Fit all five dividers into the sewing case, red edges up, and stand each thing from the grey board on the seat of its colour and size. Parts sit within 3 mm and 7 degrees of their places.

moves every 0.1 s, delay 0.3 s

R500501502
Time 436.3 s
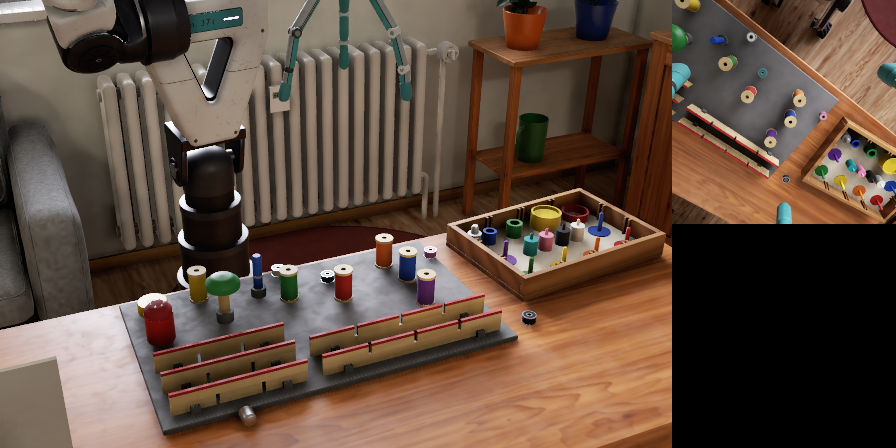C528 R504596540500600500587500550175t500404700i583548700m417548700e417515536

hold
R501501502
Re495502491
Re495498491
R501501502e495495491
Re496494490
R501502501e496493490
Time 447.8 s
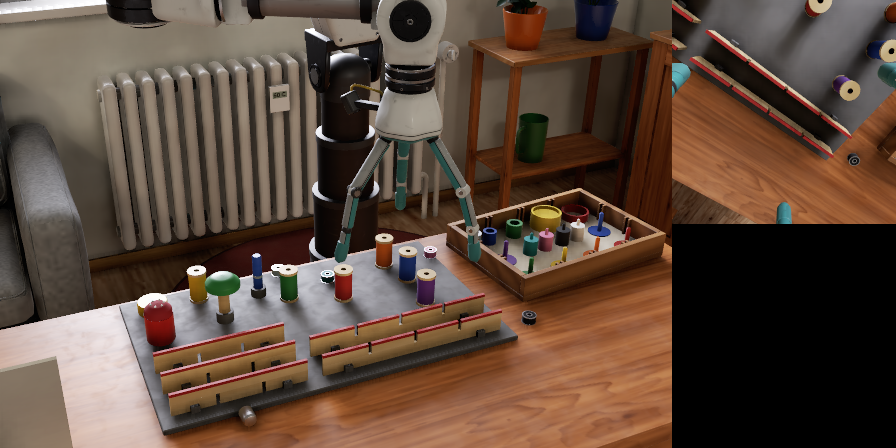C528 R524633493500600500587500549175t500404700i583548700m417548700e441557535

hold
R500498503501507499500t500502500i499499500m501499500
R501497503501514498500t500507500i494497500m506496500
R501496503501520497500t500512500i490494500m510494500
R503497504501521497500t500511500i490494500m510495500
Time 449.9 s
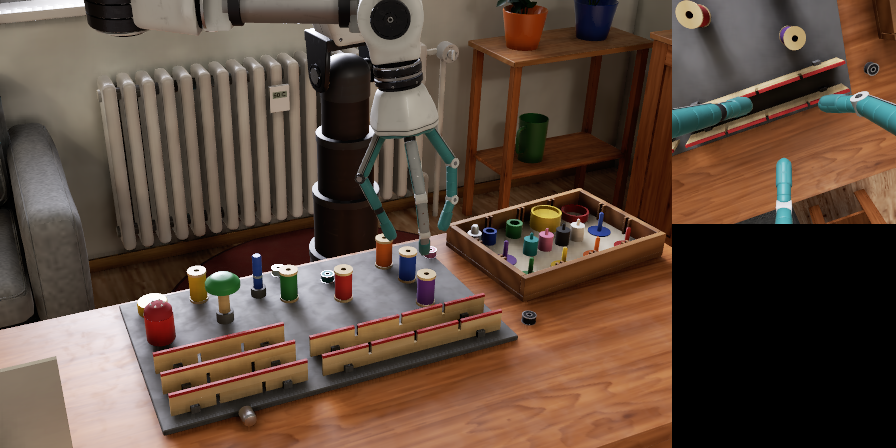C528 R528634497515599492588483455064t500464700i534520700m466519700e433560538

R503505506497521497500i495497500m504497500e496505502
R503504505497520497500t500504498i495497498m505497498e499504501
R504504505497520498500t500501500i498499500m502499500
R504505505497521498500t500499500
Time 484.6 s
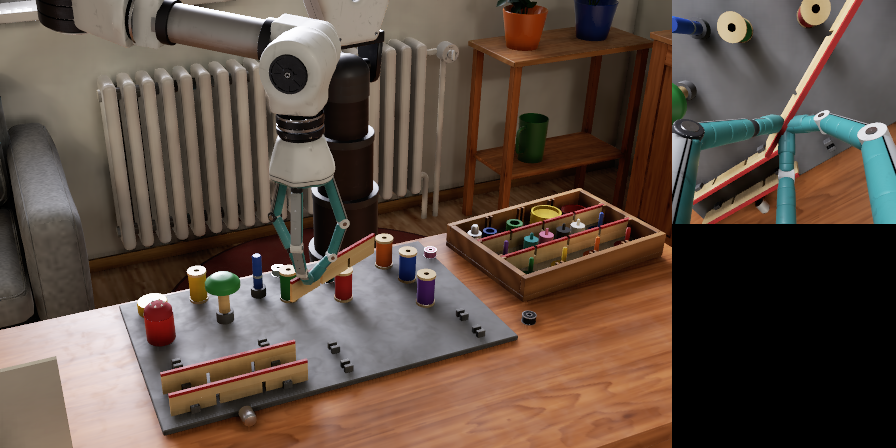C528 R491648494502600500575499434000t500494698i504504698m497505698e415561547

R561501531501483499500
R561501531501483499500
R561501530501482499500e545508487
R561501530500482499500e549505488
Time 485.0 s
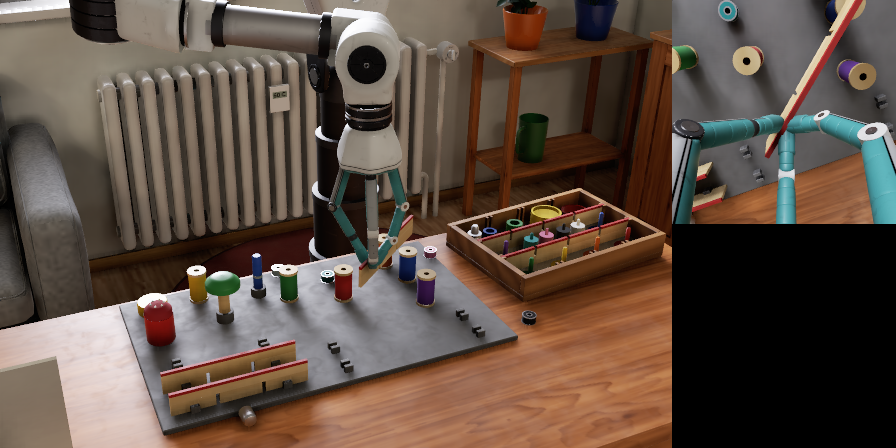C528 R513648504502600501587498451000t500494698i504504698m497505698e428563540

R562501530500483499500
R562501531500483499500
R561500531500483499500
R561500531500483499500
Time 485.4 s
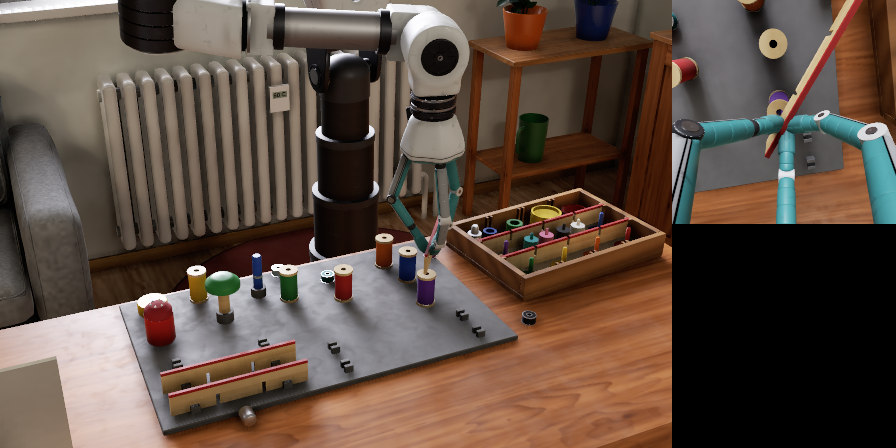C528 R537649515503600502596498474000t500494698i504504698m497505698e445565535

R561500530500483499500e554504501
R561501530501483499500e555504504
R561501530501483499500e555503507
R561501530500483499500e555504510
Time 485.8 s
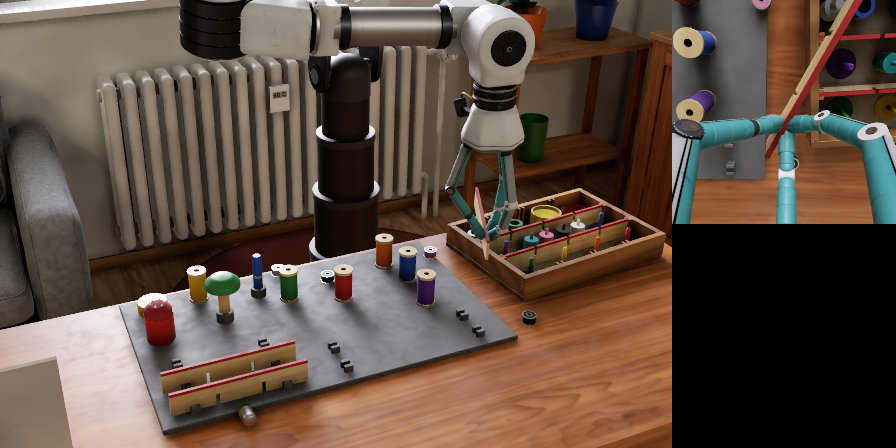C528 R559649525503600503600498494000t500494698i504504698m497505698e465567532

R561501530500482499500e557504514
R561501530500482499500e556502517
R561501531500483499500
R559503530500484499500
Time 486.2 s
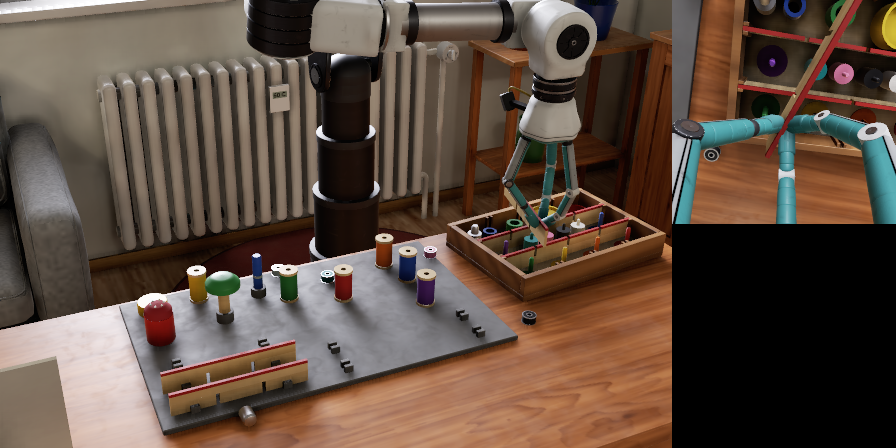C528 R578649534502600505599497513000t500494698i504504698m497505698e486568535

R556505528500484499500
R545510523500486499500
R530515516500490499500
R515515508500494499500
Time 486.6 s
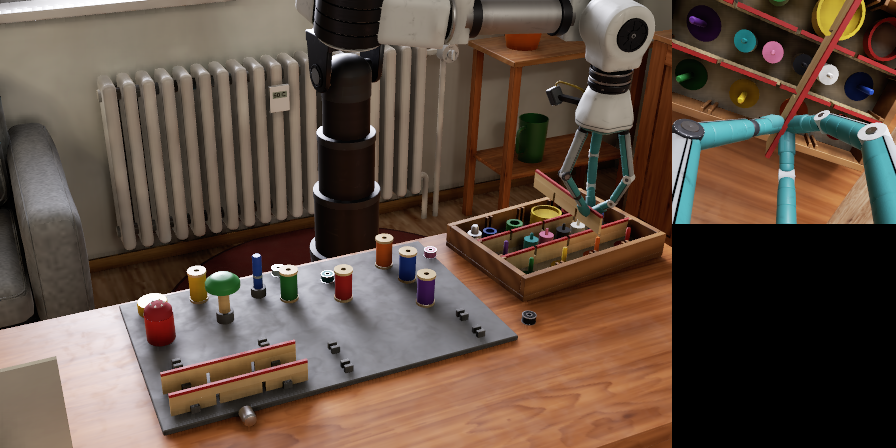C528 R602650545501600506593497536000t500494698i504504698m497505698e508568542

R505509503
R501504502
hold
hold
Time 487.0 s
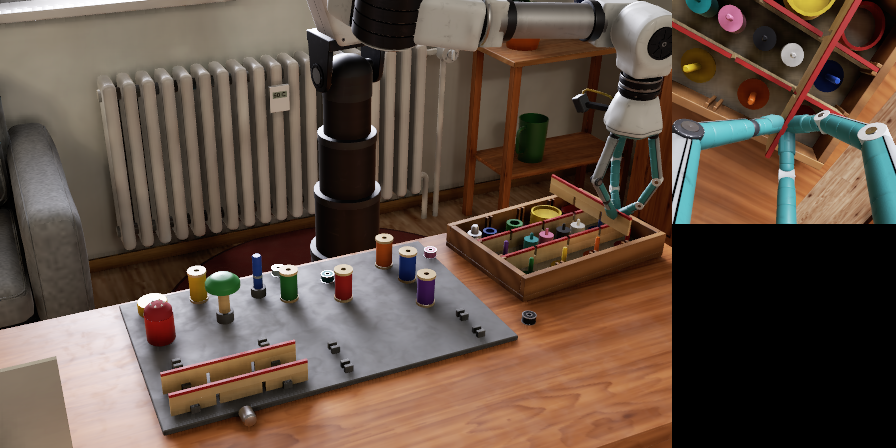C528 R613654550501600507588496547000t500494698i504504698m497505698e521570550

hold
R500501502500501501500
R499502502500503502500
R499503502
R500504501
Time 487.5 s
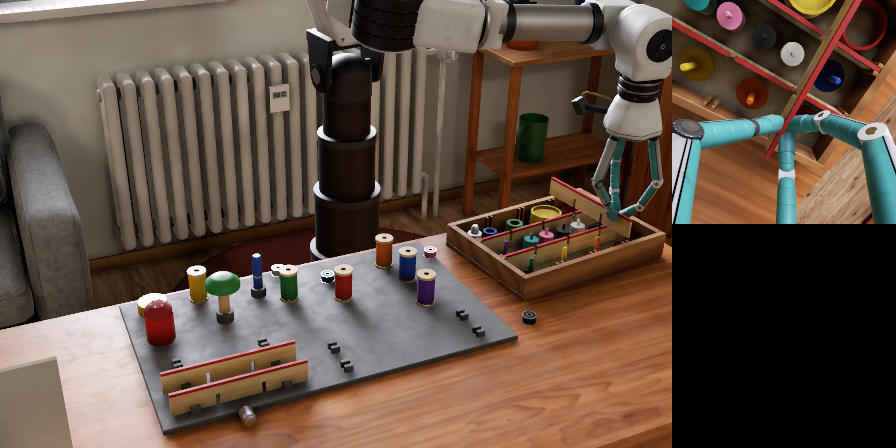C528 R613655550501600507588496547000t500494698i504504698m497505698e521571550

R500505501
R500506502
R500506502
R501504501
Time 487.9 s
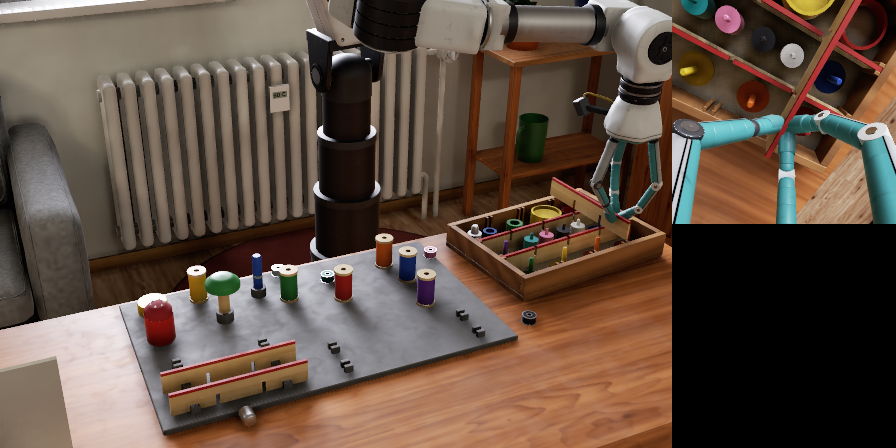C528 R613656550500600507589497545000t500494698i504504698m497505698e522571551

R501503500499500500500
R501504501498500500500
R500506502497500499500
R500507503
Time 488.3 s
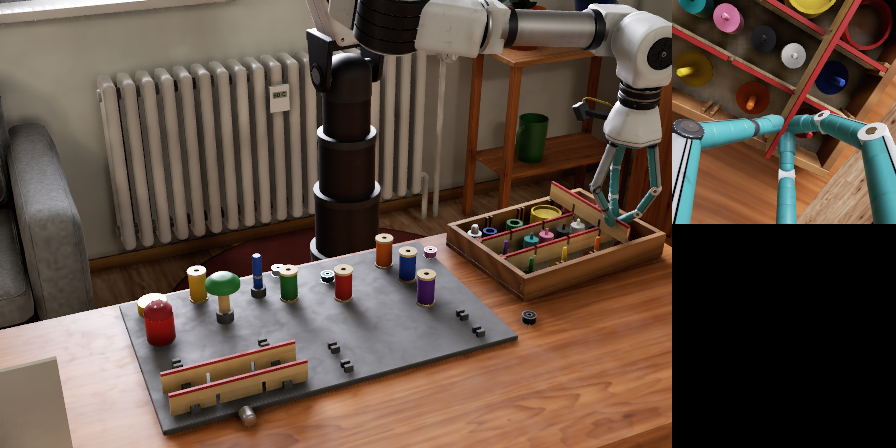C528 R613657550500600507589497545000t500494698i504504698m497505698e522572551

R500507502
hold
hold
hold
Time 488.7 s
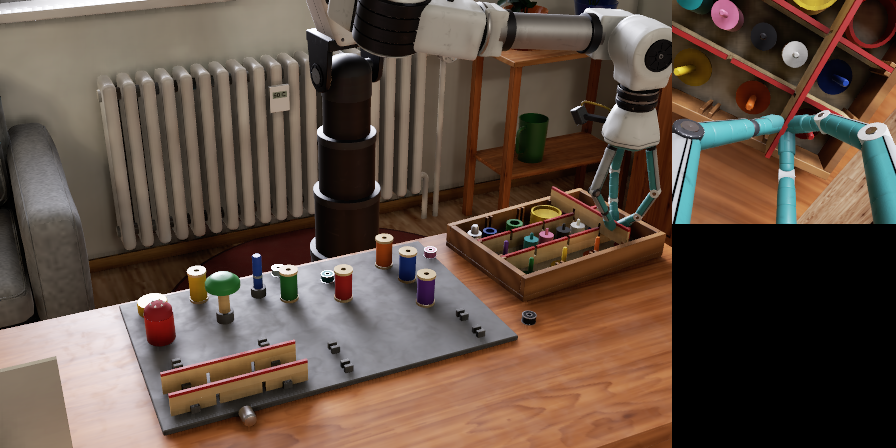C528 R613659550501600504589497545000t500494698i504504698m497505698e522573551

hold
R500502502
R500504502
R500506502
R500506501
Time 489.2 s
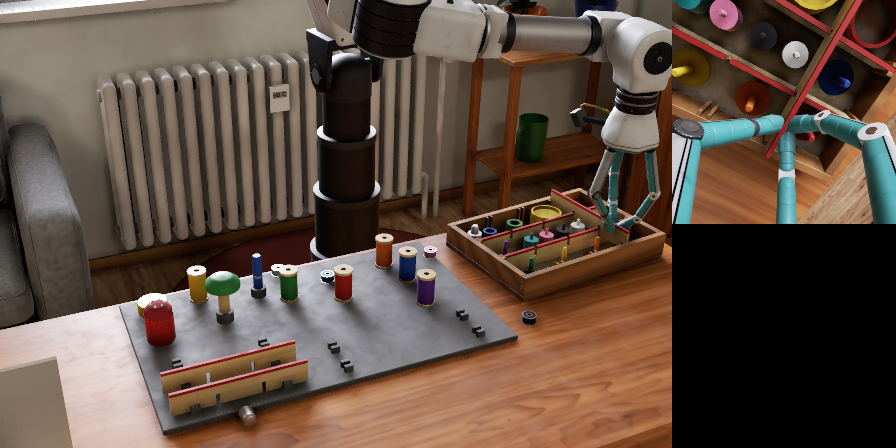C528 R613660550501600504589497545000t500494698i504504698m497505698e522574552

R500506502
R500505502
R500504502
hold
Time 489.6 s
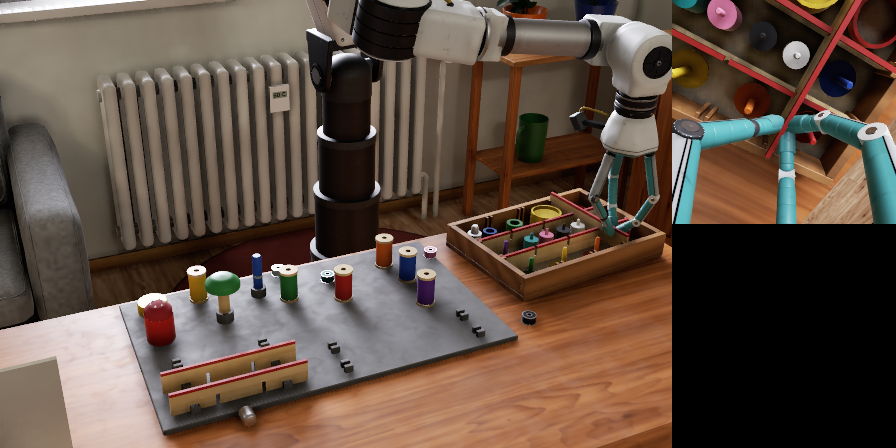C528 R613661550501600504589497545000t500494698i504505698m497505698e522574552

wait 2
R500501501
R500503501
R500505501
R500507502e500502500
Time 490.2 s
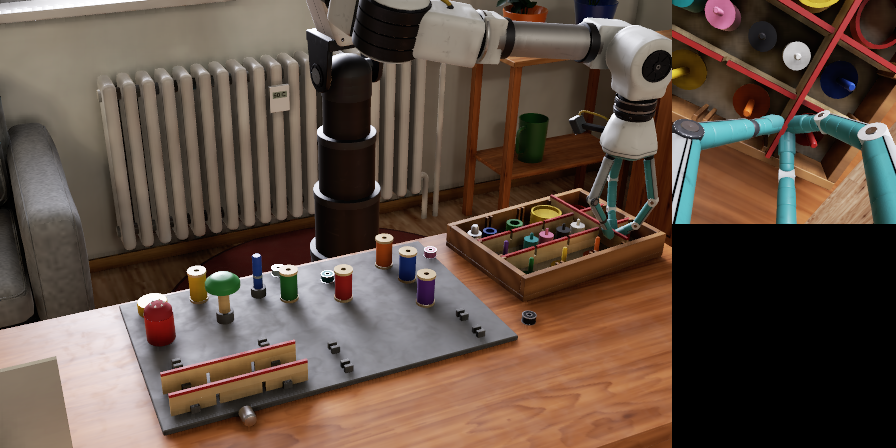C528 R613663550501600504589497545000t500494698i504505698m497505698e522575552

hold
R501503502
hold
R500501501
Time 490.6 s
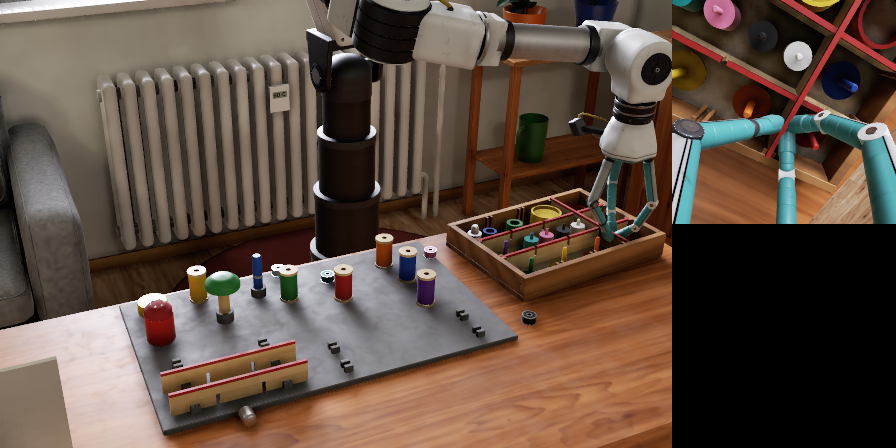C528 R613664550501600504589498545000t500494698i504505698m497505698e522576552

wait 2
Rt500515494i481488491m519487490
Rt500499500i500500501m500500501
Ri501500500m499500500
Rt500499500i501501500m499501500
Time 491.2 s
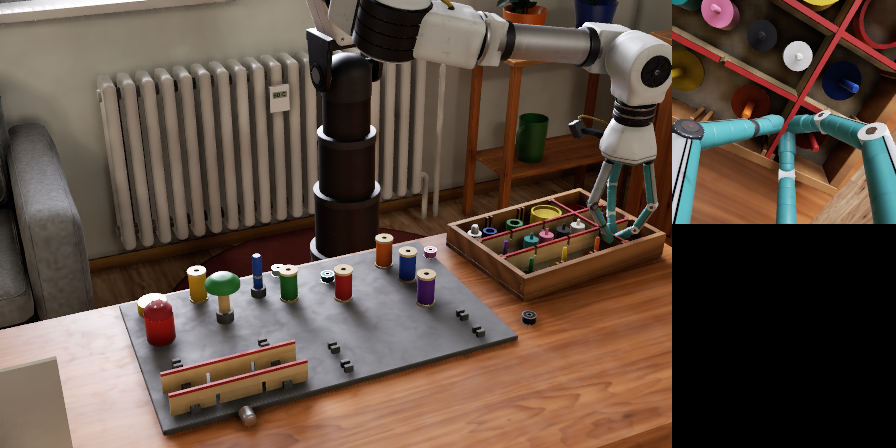C528 R613665550501600504589497545000t500494698i504505698m497505698e522575552

Rt500499500i501500499m499500499
Rt500498499i502501499m498500499
Rt500493500i505502500m492503500
Ri506502501m490503501
Rt500496501i505501501m494501501
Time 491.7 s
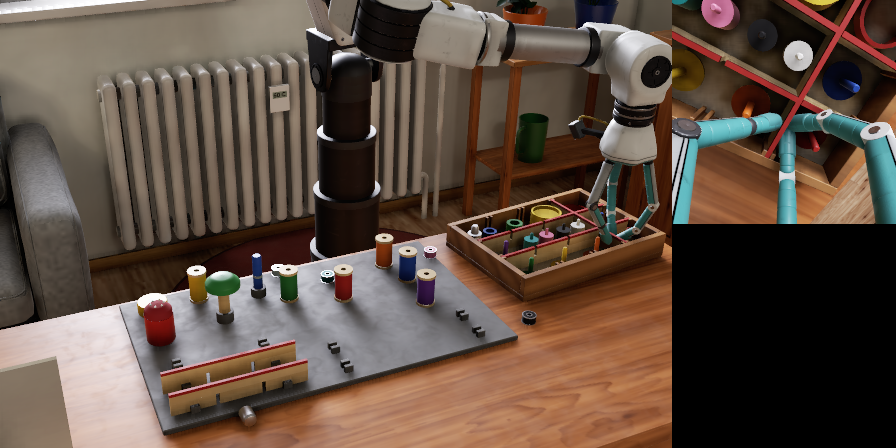C528 R613665550501600504589497545005t500491698i507506699m495507699e522575552

Rt500499501
hold
hold
hold
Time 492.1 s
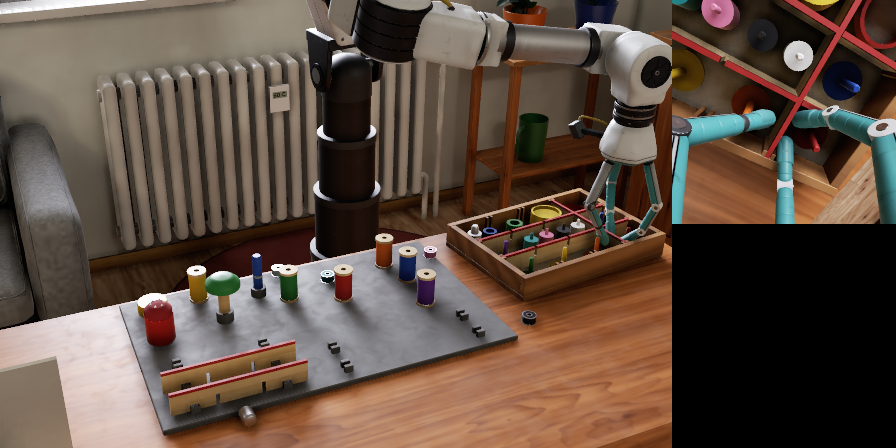C528 R613665550501600504589497545019t500484699i513508699m486509699e522575552

R500492502
R499482501500501500500
R491471497500505500500
R480469491500509500500
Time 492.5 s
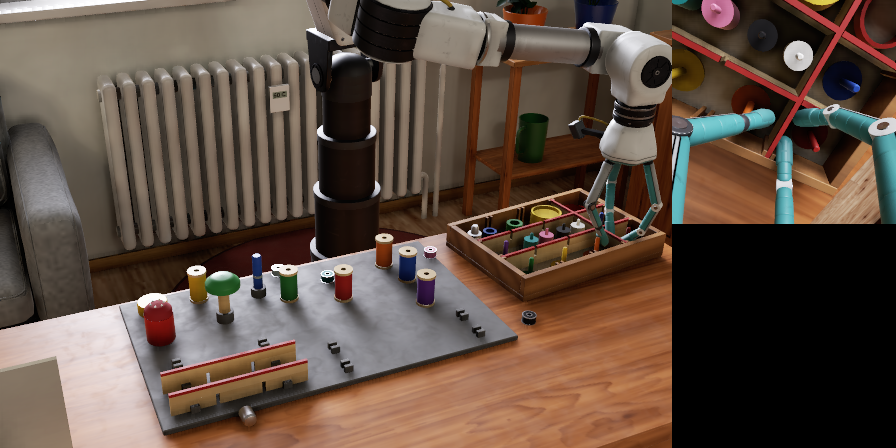C528 R613665550501600504589497545019t500484699i513508699m486508699e522575552

R464475482499513500500
R452484476500515500500e449492469
R445492472500516501500
R443497470500517501500
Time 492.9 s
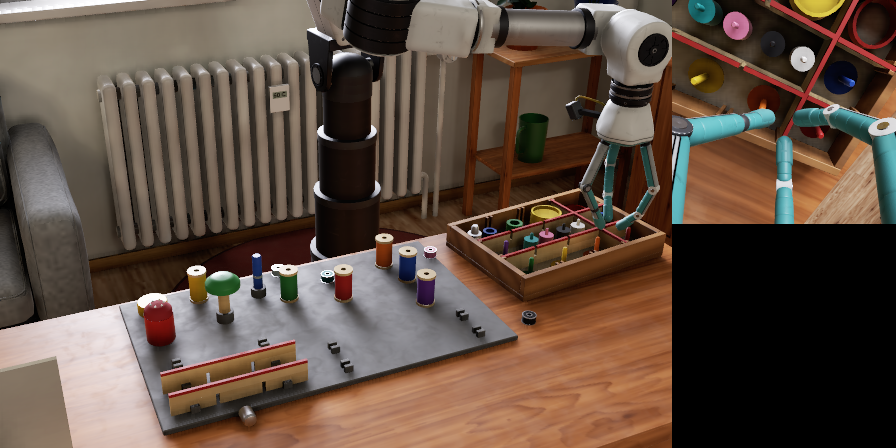C528 R609655548501600504592497539019t500484699i513508699m486508699e518572549

R443499471500517501500
R442500471500517501500
R442500471500516501500e441499486
R443501470500516501500e443497489
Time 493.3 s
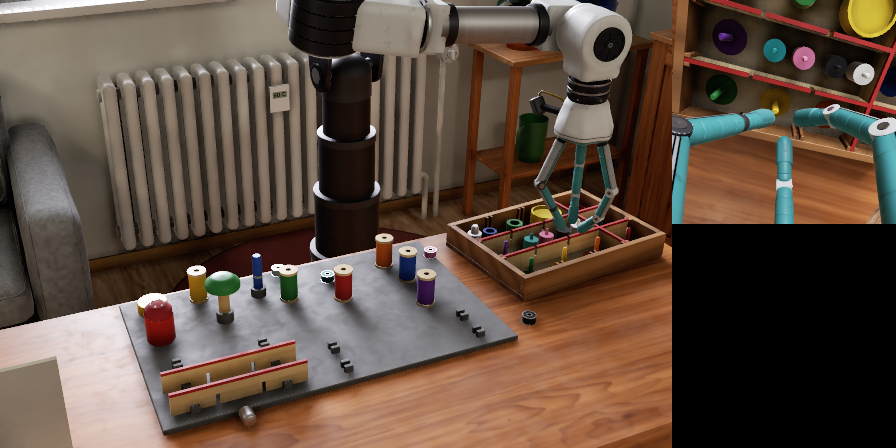C528 R592652539502600503597497522019t500484699i513508699m486508699e500569539

R443500470500516501500
R443500471500517501500
R443500471500517501500
R443500471500517501500
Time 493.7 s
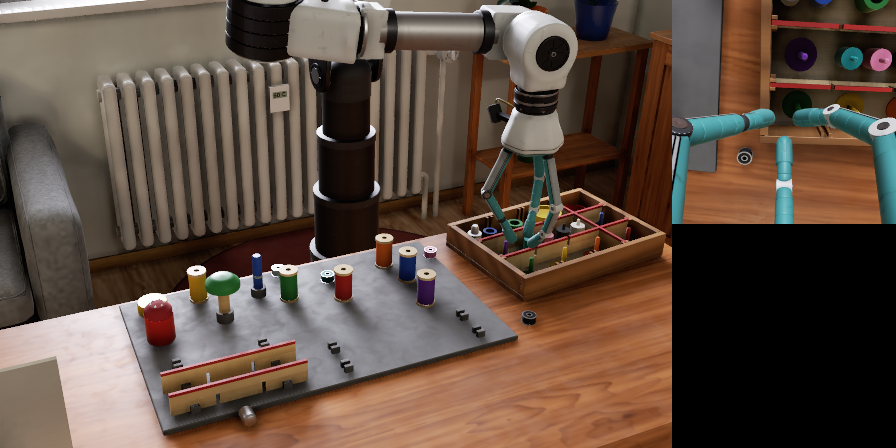C528 R569652526502600502600498499019t500484699i513508699m486508699e479568533

R443500470500516501500e448497504
R443500471499516501500e450496506
R443500471499517501500e452496508
R443500471500517501500e456497509
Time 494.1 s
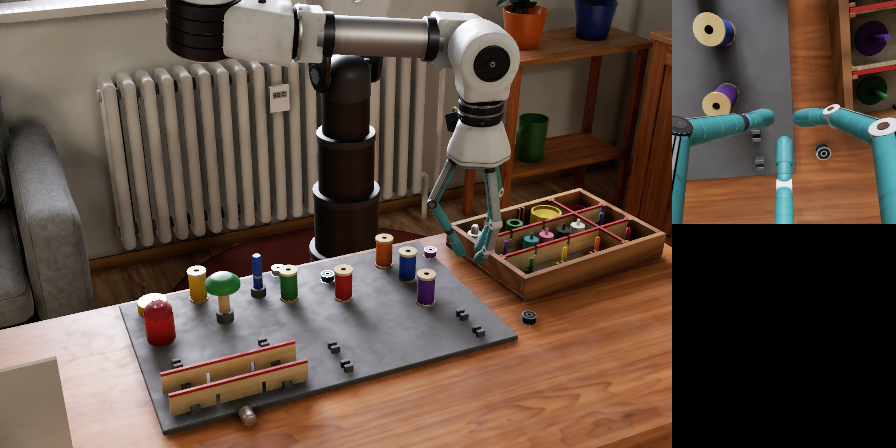C528 R551652517502600502598498481019t500484699i513508699m486508699e460568533

R443500470500517501500e460498510
R443500470500516501500e462497511
R443499471500516501500
R443499471500516501500
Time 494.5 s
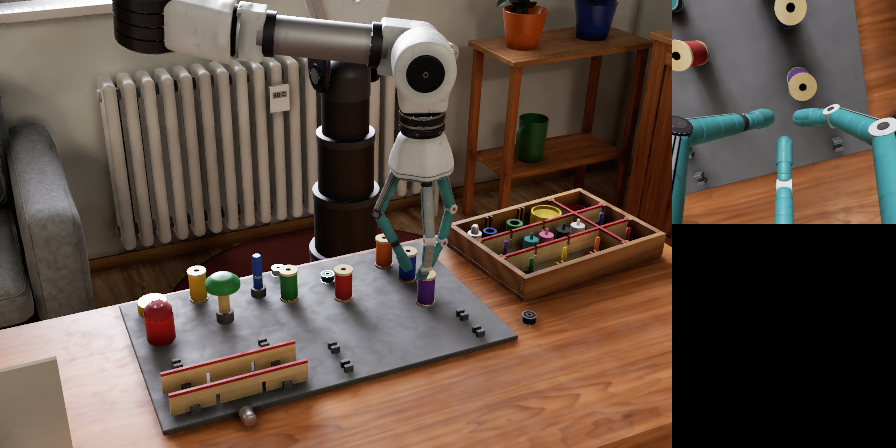C528 R530652506502600501592498461019t500484699i513508699m486508699e442566535

R443499471500517501500
R443500471499517501500
R443500470499517501500
R443499470499516501500e482496509
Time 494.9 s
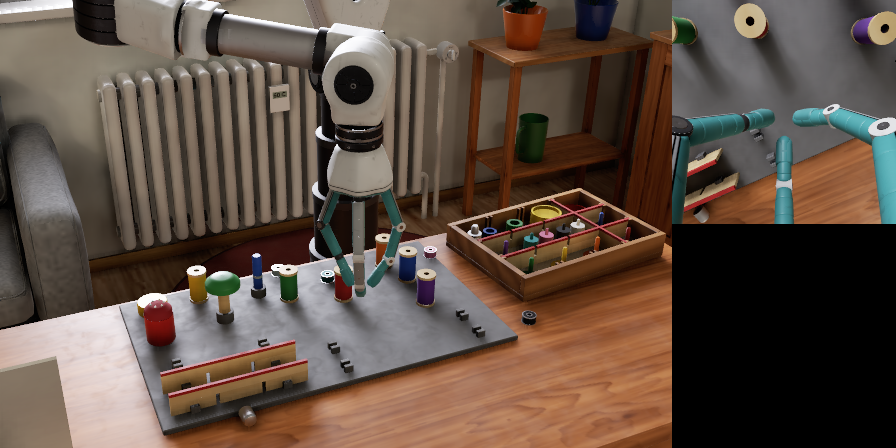C528 R507651493502600501581499442019t500484699i513508699m486508699e429564540

R443500471500516501500
R444499471500516501500
R444499471500517501500
R443500471500517501500
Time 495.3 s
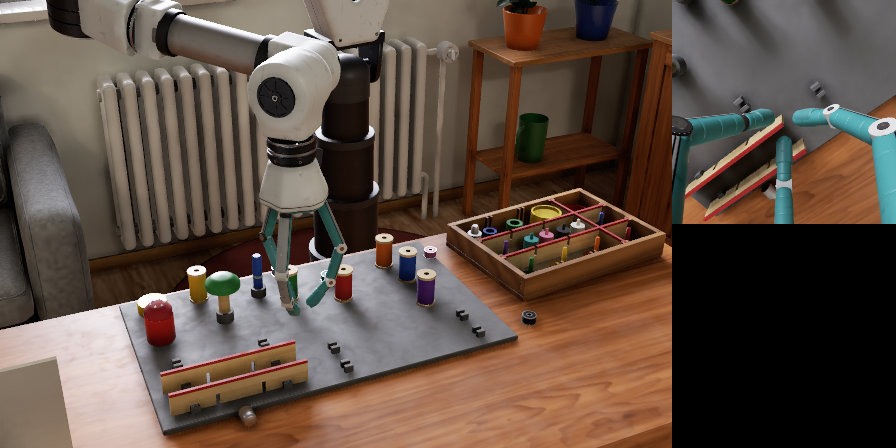C528 R486652482501600500568500426019t500484699i513508699m486508699e419563545

R446504473499516501500
R452508476499514501500
R466513483499511500500e510506495
R479515490500508500500
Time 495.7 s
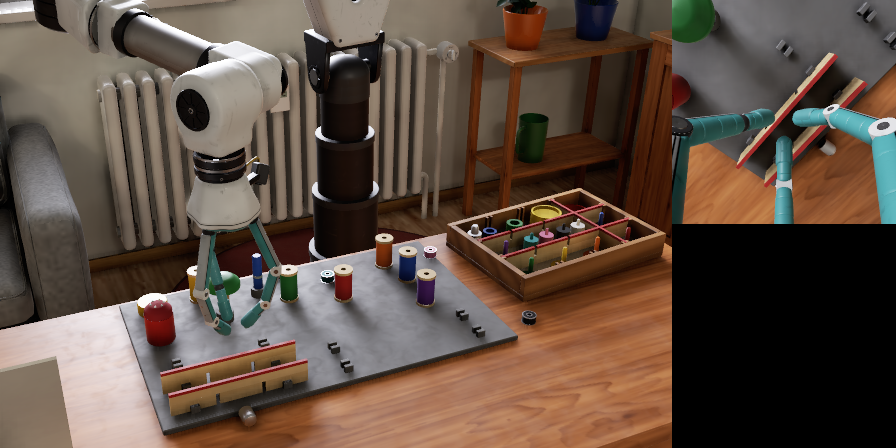C528 R466651471500600501551500414019t500484699i513508699m486508699e413561548

R491511497
R497505501500502501500
hold
hold
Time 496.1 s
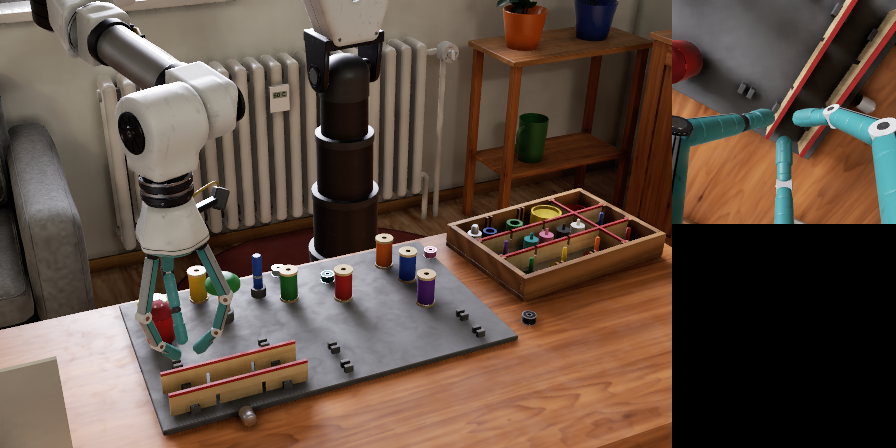C528 R453656465501600501539500408019t500484699i513508699m486508699e412562549

hold
R502510502
R502519502
R502523502
